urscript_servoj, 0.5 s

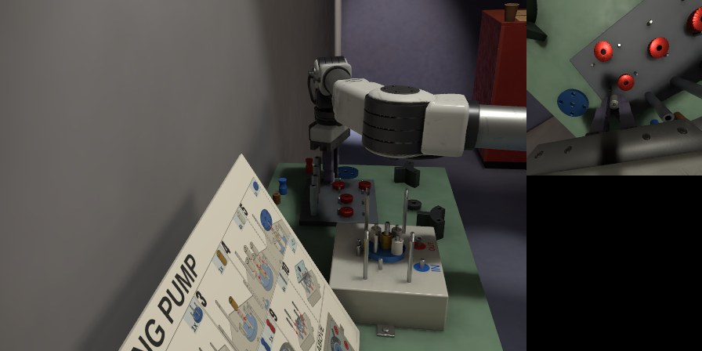R joints -5 92 92 82 87 88 122, 715 -345 883, -1 0 -100, 32 95 0, 15. Torso joints 622. Base. Camera 645 715 1348, 19 -90 -40, -98 -18 -5
servoj([-0.0895, 1.6138, 1.6108, 1.4359, 1.5172, 1.5423, 2.1272])
rq_move(220)
set_torso([0.622])
set_base([0.000, 0.000, 0.0000])

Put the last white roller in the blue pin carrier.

servoj([-0.0922, 1.6522, 1.5797, 1.4345, 1.4825, 1.5782, 2.1041])
rq_move(254)
